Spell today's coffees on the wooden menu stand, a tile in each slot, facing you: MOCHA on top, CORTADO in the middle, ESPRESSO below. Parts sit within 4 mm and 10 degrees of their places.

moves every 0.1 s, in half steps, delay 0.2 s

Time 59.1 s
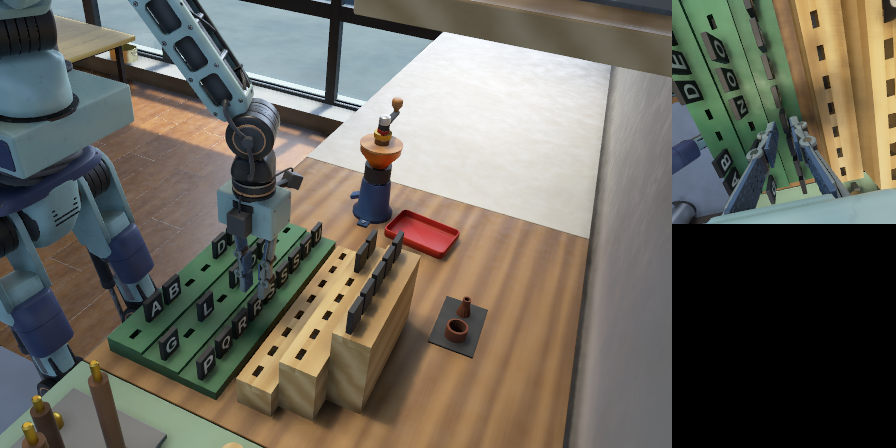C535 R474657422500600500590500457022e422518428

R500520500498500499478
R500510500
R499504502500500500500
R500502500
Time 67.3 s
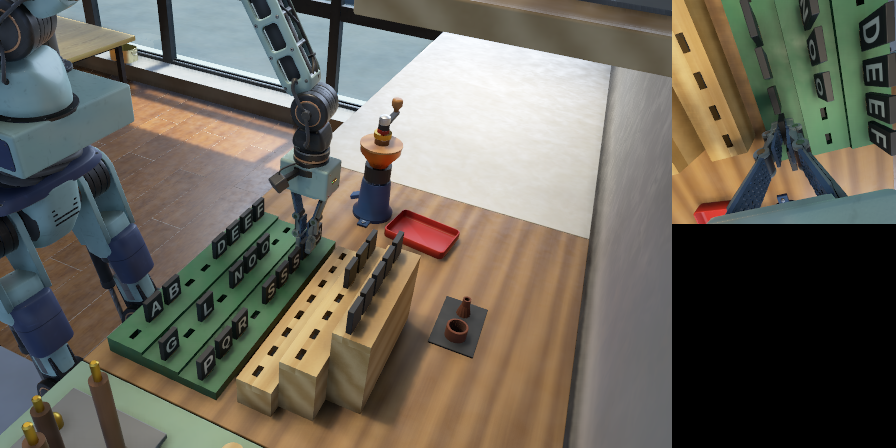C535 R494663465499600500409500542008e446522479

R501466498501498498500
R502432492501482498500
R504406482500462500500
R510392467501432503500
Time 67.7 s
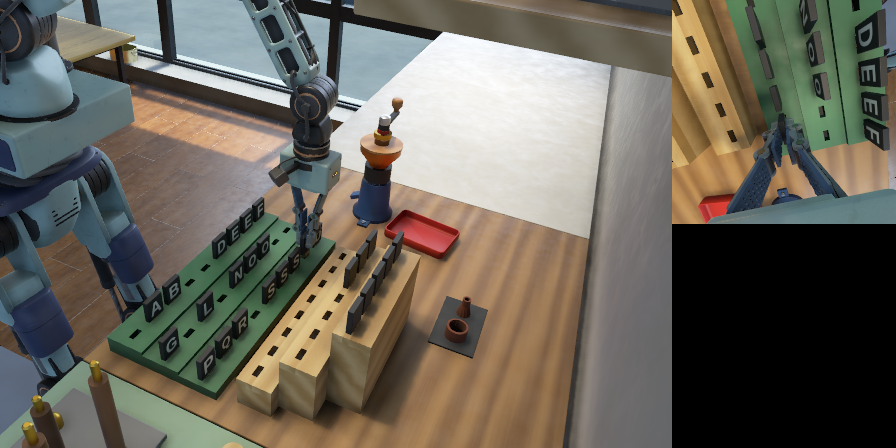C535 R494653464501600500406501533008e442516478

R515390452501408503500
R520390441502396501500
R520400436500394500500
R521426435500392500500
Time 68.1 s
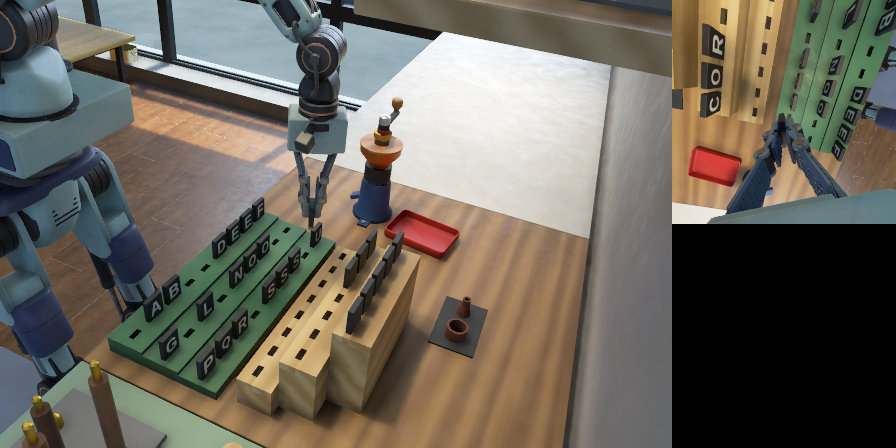C535 R497632455500600500403500476008e431506469

R521456435502392501500e487504436
R521486435502392501500
R519506434501392498500
R518514437501392498500
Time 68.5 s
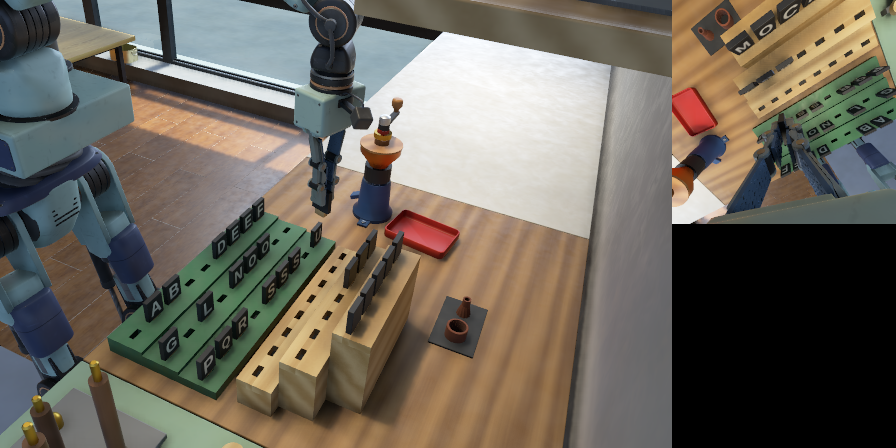C535 R501621440500600500451500413008e428506456

R520514436501392498500
R521514435501392498500
R520514436499392497500
R519512440499394497500
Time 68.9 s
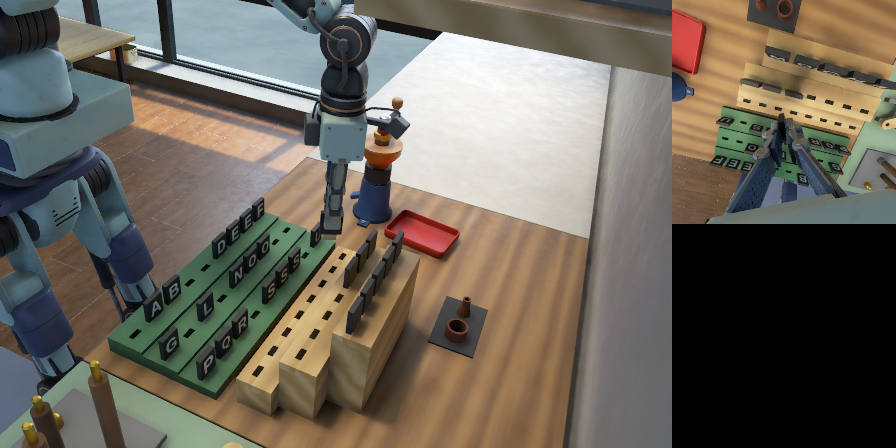C535 R506624424500600500539501408008e429513443

R515512447499398497500
R511514461500420500500
R508512475500446500500
R504508491498474499500
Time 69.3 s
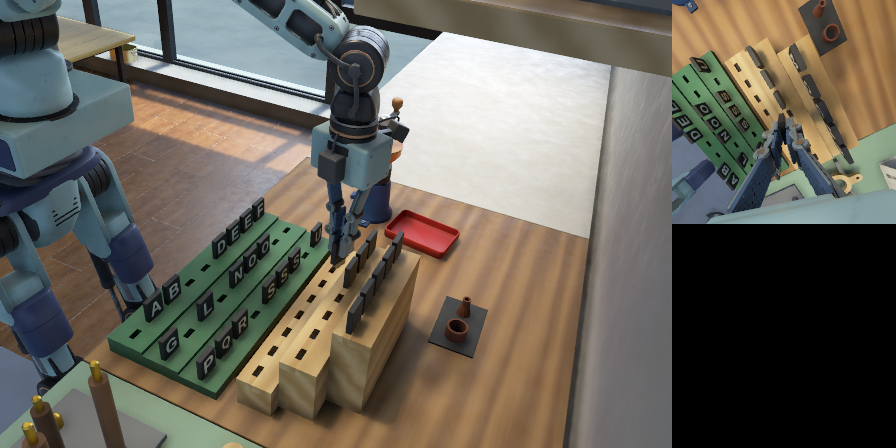C535 R508626414500600500585500447008e430521433

R501504498
hold
hold
R499518502
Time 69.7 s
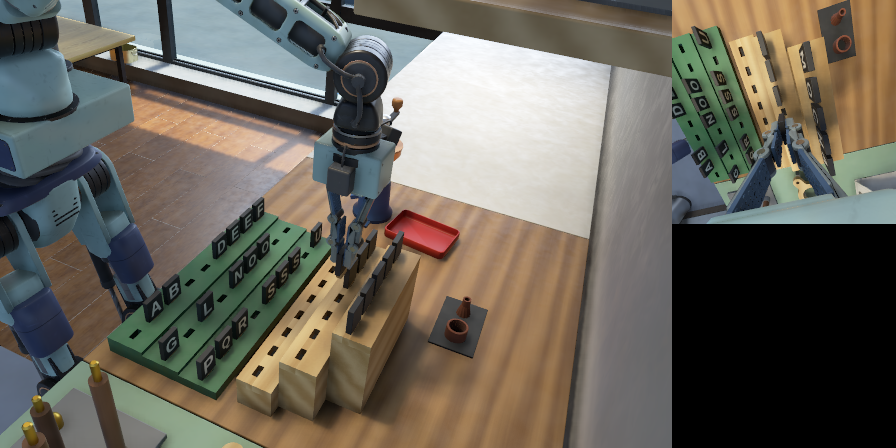C535 R509627413500600500591499458008e430523432

R499536502
R500550500
R500552500
R500546500500498500500
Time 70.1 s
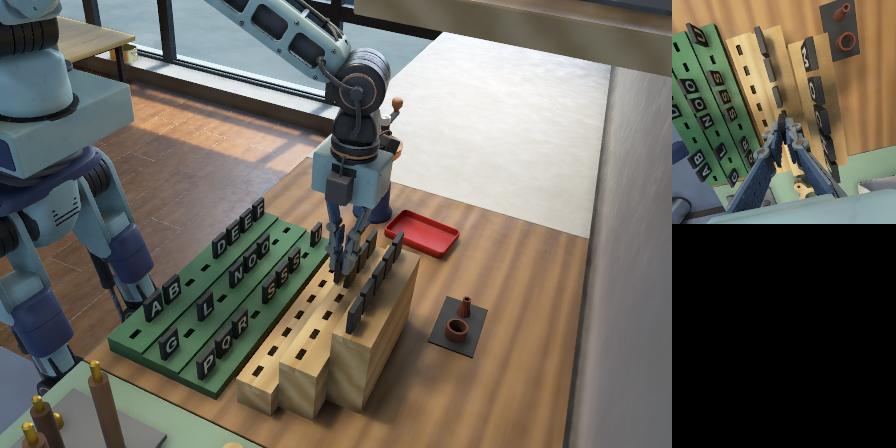C535 R509634413500600500590500457008e432526431

R500534500
R501524498
R498518499
R500508500
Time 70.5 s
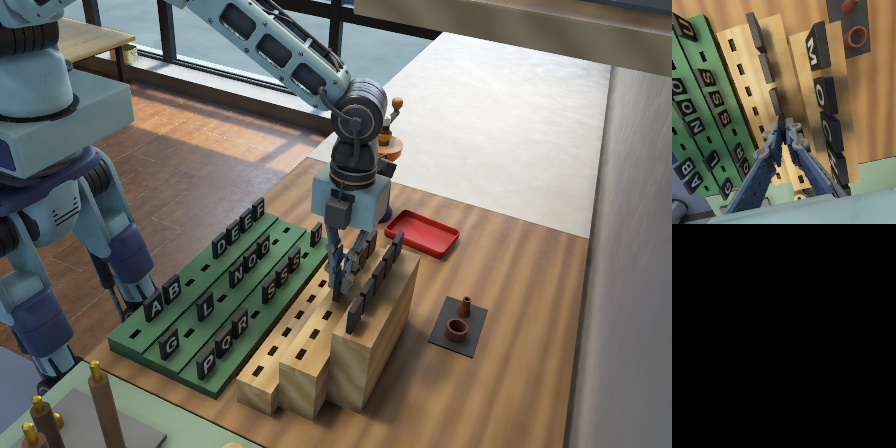C535 R509643413500600500591500458008e434530430

R500506500
hold
hold
R500506500500500500514
hold
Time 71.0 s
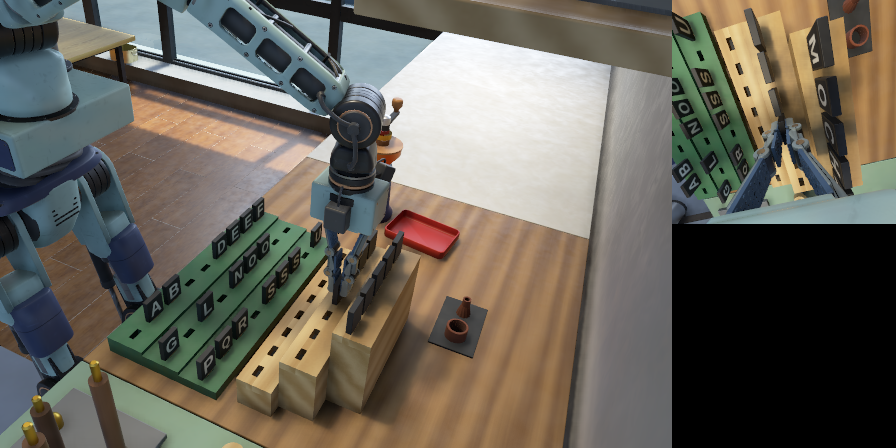C535 R509643413500600500591500458008e434530430

hold
hold
hold
hold
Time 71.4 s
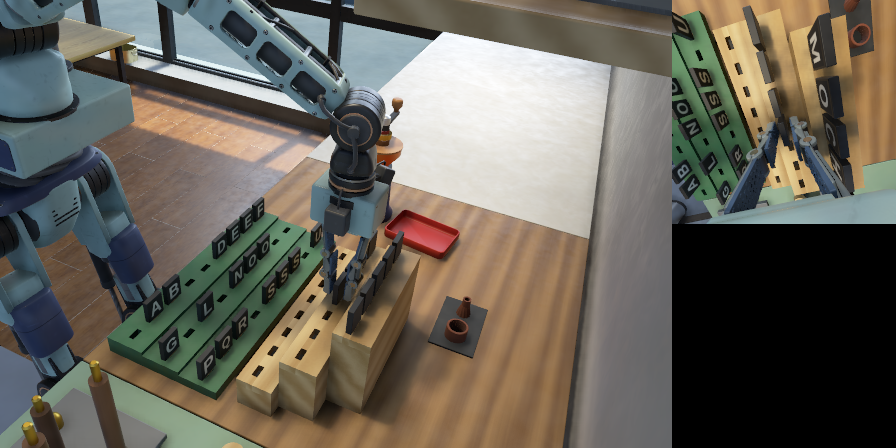C535 R509643413500600500591500458022e434530430

R500494500
R500486500
R500470500
R500456500
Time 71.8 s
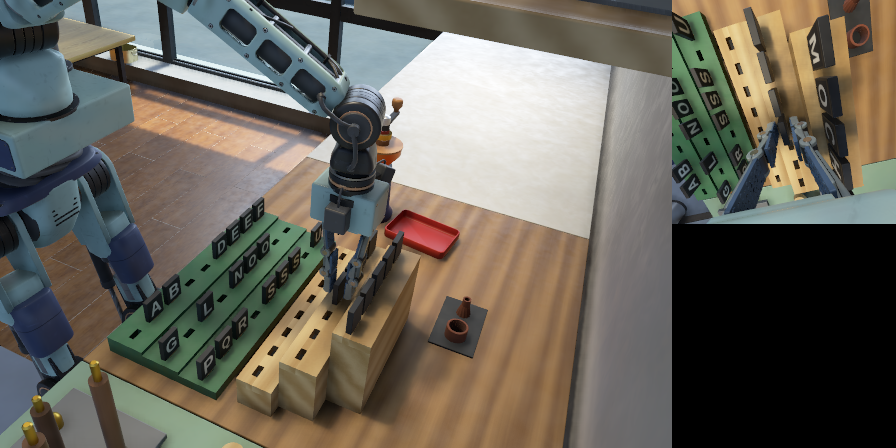C535 R509641413500600500591500458022e433529430

R491456500
R476470499
R448492501
R417512501502502501500
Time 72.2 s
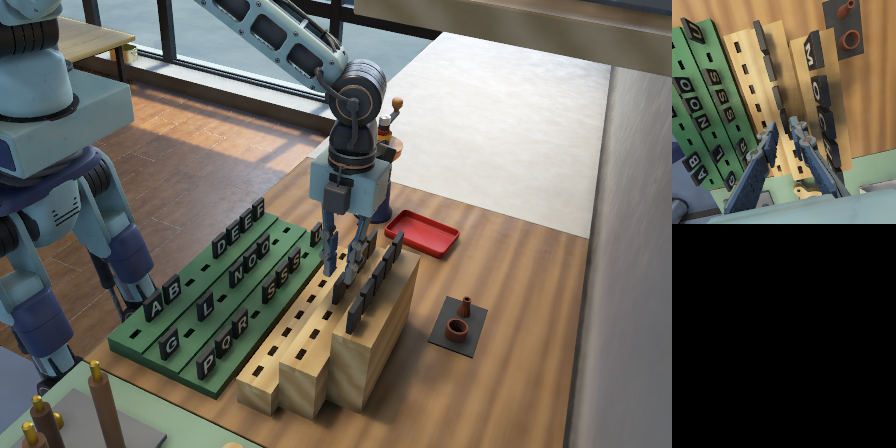C535 R506634413501600500591499458022e430523431

R390522501
R377526501e432450489
R369526502
R368526501
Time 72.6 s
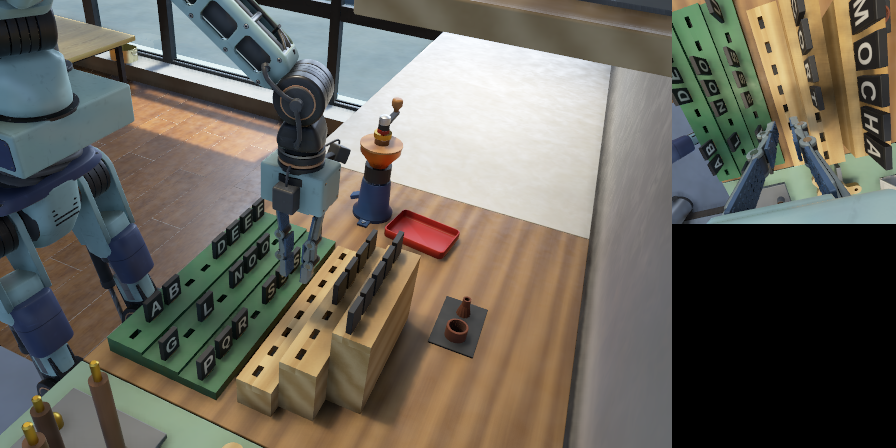C535 R484638414501600500590499457022e417513430

R369526504
R369528504
R374528502
R381528501
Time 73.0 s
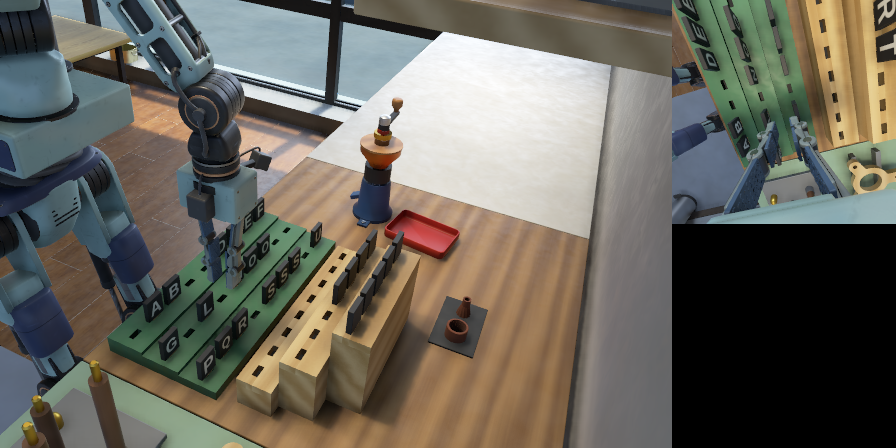C535 R456644414501600500591499458022e404504430

R405526502
R437526502
R466522501
R487516500
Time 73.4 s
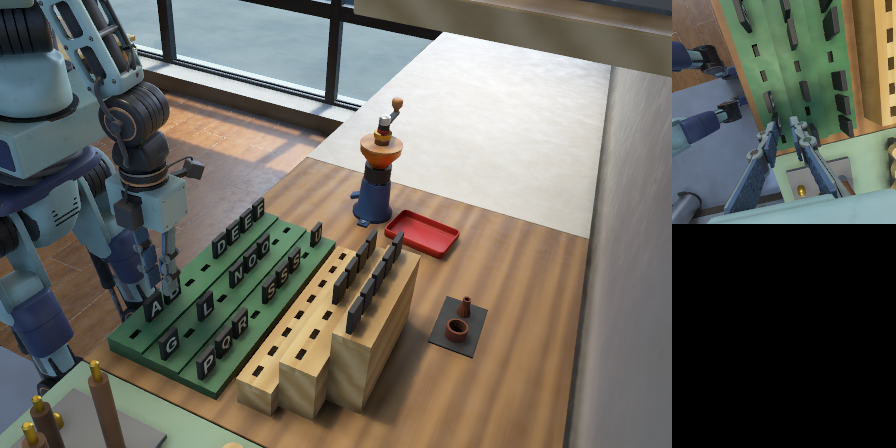C535 R434650415501600500591499458022e397501429

R498508499
hold
hold
hold
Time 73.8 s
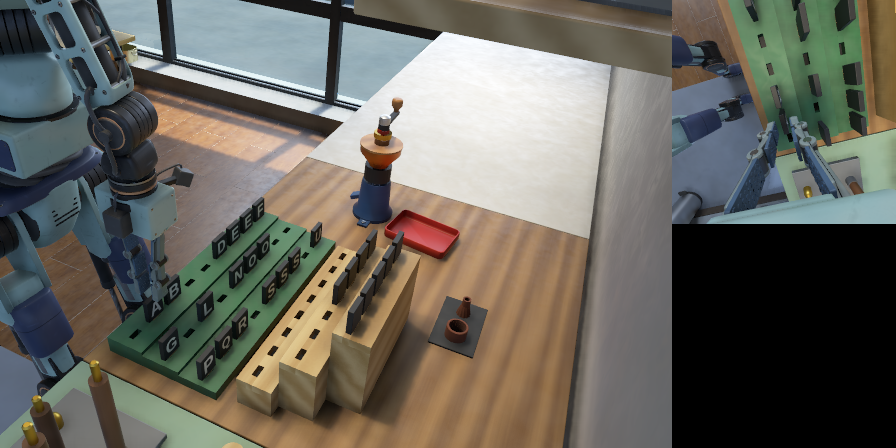C535 R433652415500600500591500458022e398502428

R500512500
R500526500
R500534500
R498534499
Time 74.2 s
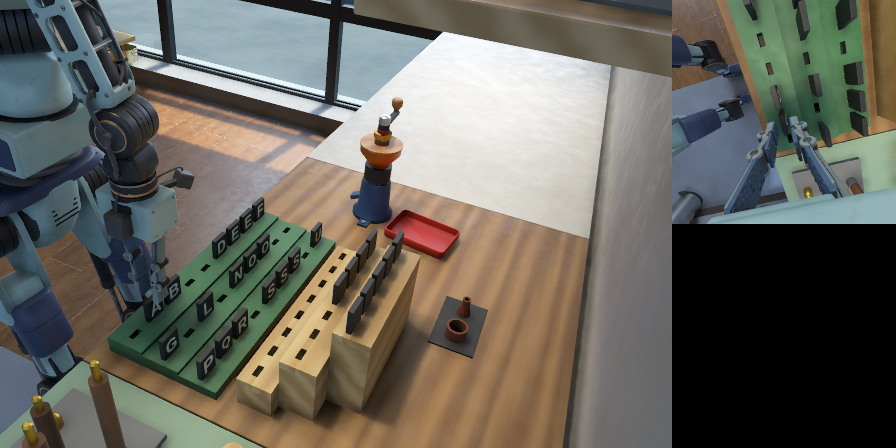C535 R434654415500600501591500458022e400504427

R500524500
R500514500498500499478
R500506500
R500504500
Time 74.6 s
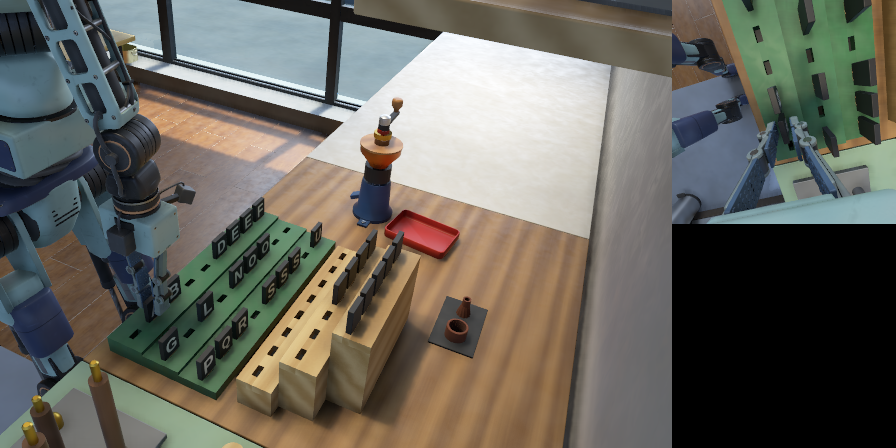C535 R433660415500600500591500458022e405508426

R500502500
hold
hold
hold
